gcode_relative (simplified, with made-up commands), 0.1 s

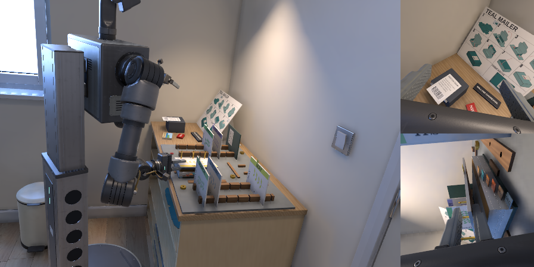R 347 -162 67, 100 -8 -6, -7 -15 -99, 18. L 584 342 320, 85 20 -49, 24 -97 2, 110. Base. Camera -417 -1123 652, 62 71 -33, 77 -62 12

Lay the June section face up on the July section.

T1 G91 G1 X-3.5 Y0.1 Z0.1 A-0.1 B1.2 C0.0 S17.8
